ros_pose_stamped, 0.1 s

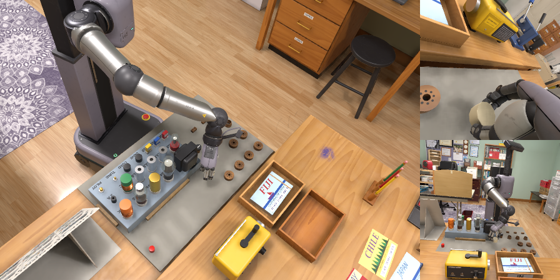R 623 -278 62, 0 0 -100, 26 -97 0, 29, tips 13 19 104, 20 60 105, 5 61 105, -8 35 48. Base. Camera 777 -835 1089, -17 54 -82, 89 44 11
pose: {position: {x: 0.6232, y: -0.2779, z: 0.0625}, orientation: {x: -0.991, y: -0.131, z: 0.001, w: 0.002}}
gripper: {position: 0.0294}
thumb: {thumb_x: 0.0129, thumb_y: 0.0186, thumb_z: 0.1041}
index: {index_x: 0.0197, index_y: 0.0605, index_z: 0.1055}
middle: {middle_x: 0.0051, middle_y: 0.0607, middle_z: 0.1048}
ring: {ring_x: -0.0084, ring_y: 0.0350, ring_z: 0.0483}
base: {forward: 0.0000, left: 0.0000, turn_left: 0.000}

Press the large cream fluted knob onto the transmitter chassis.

pose: {position: {x: 0.6229, y: -0.2781, z: 0.0658}, orientation: {x: -0.991, y: -0.131, z: 0.001, w: 0.002}}
gripper: {position: 0.0147}
thumb: {thumb_x: 0.0138, thumb_y: 0.0261, thumb_z: 0.1031}
index: {index_x: 0.0191, index_y: 0.0567, index_z: 0.1049}
middle: {middle_x: 0.0051, middle_y: 0.0570, middle_z: 0.1038}
ring: {ring_x: -0.0084, ring_y: 0.0351, ring_z: 0.0481}
base: {forward: -0.0001, left: -0.0002, turn_left: 0.000}
